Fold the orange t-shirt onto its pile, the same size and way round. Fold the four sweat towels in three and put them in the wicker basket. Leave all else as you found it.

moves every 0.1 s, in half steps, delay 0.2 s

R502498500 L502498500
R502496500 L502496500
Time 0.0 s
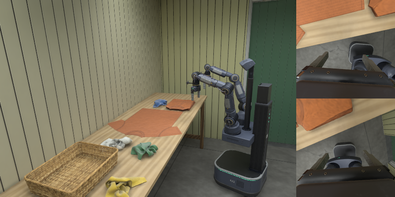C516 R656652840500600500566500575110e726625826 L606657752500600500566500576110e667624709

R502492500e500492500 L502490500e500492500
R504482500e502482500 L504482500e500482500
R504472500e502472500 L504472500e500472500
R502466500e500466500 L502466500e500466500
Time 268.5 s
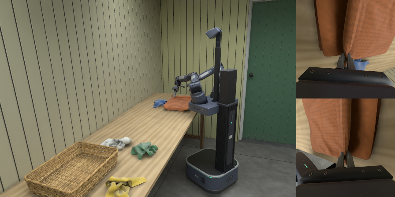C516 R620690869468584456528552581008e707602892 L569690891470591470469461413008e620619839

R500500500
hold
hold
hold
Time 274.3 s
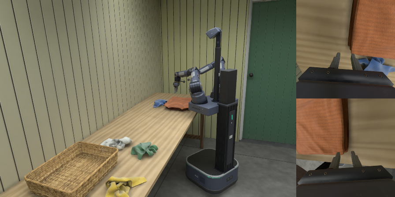C516 R628678888480596481537525590034e706584884 L577678910489599511459506409034e621604836

hold
hold
hold
R494496498502496500500 L491496487500500498500
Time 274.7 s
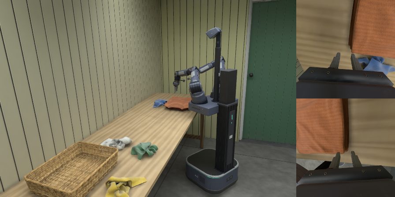C516 R628676888481597482537524590034e706582882 L577676910490599512459507409034e620602836

R490492501504492500503 L480494475498500498500
R482488501506488500500 L467492462498500498500
R476488504508484497506e479508510 L458492451496500496497
R468486506510478497500e471510512 L449490440496500494500
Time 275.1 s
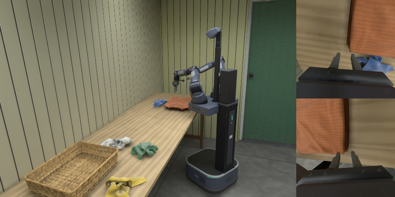C516 R626675889482597483534522591034e705582882 L575676907491599511459507409034e620600835

R462486507512474497503e463510513 L441492430494500494500
R459486509514474497500 L439494428494500494500
R456488507514474497503 L441494428494500494500
R456490507514474499500 L445496430494500496500
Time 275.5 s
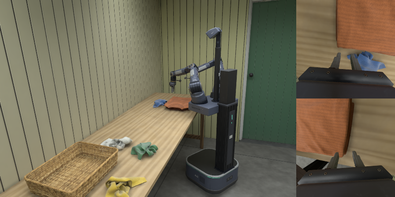C516 R620673890486598487519515597043e700583884 L564674895495600508459505409031e616594833

R456492507514474499503 L447496430494498496497
R454494507514474497500 L449498430492498495500
R450496508512474497500 L451498431494500494500
R446498508512470501500 L451504431496500496500
